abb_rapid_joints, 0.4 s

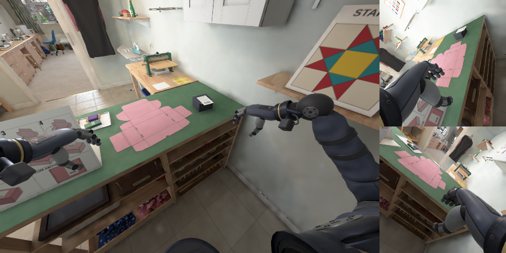R joints 4 62 21 127 79 -75 0, 453 -331 194, 21 12 -97, 85 46 24, 64, tips 15 7 124, 21 86 125, 4 87 125, -12 87 122, -27 89 109. L joints 28 60 -3 138 69 -82 23, 437 231 220, 22 -11 -97, -86 45 -24, 64, tips 15 -8 124, 21 -86 125, 4 -86 125, -13 -86 122, -27 -89 109. Torso joints 679. Base. Head -14 42. Camera 130 -22 547, 72 -18 -67, -24 -97 0
T_ROB_R: MoveAbsJ [3.7,61.5,21.0,126.8,78.7,-74.7,0.4], vmax, fine, tool0;
T_ROB_R: g_MoveTo 63.8;
T_ROB_R: Set_thumb [15.3,7.4,124.3];
T_ROB_R: Set_index [20.8,85.6,125.2];
T_ROB_R: Set_middle [4.2,86.6,125.2];
T_ROB_R: Set_ring [-12.0,87.3,121.5];
T_ROB_R: Set_little [-27.5,89.0,109.3];
T_ROB_L: MoveAbsJ [28.4,60.1,-3.4,138.5,69.0,-81.6,23.5], vmax, fine, tool0;
T_ROB_L: g_MoveTo 63.6;
T_ROB_L: Set_thumb [15.2,-7.5,124.1];
T_ROB_L: Set_index [21.4,-85.9,125.3];
T_ROB_L: Set_middle [3.8,-86.3,125.0];
T_ROB_L: Set_ring [-12.9,-86.2,121.5];
T_ROB_L: Set_little [-27.4,-89.1,109.0];
Set_torso [678.7];
Set_base [0.0,0.0,0.0];
Set_head [-14.0,42.0];

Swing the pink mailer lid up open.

T_ROB_R: MoveAbsJ [3.6,61.6,21.2,127.0,78.7,-74.8,0.5], vmax, fine, tool0;
T_ROB_R: g_MoveTo 64.0;
T_ROB_R: Set_thumb [15.4,7.1,124.3];
T_ROB_R: Set_index [20.8,85.8,125.2];
T_ROB_R: Set_middle [4.2,86.1,125.2];
T_ROB_R: Set_ring [-12.0,87.1,121.5];
T_ROB_R: Set_little [-27.4,89.0,109.6];
T_ROB_L: MoveAbsJ [27.8,60.3,-2.7,138.7,69.3,-81.4,23.4], vmax, fine, tool0;
T_ROB_L: g_MoveTo 64.0;
T_ROB_L: Set_thumb [15.5,-7.9,124.1];
T_ROB_L: Set_index [21.4,-86.0,125.3];
T_ROB_L: Set_middle [3.9,-85.7,125.1];
T_ROB_L: Set_ring [-12.8,-85.6,121.5];
T_ROB_L: Set_little [-27.3,-89.1,109.0];
Set_base [74.3,7.2,11.5];
Set_head [-14.0,41.9];
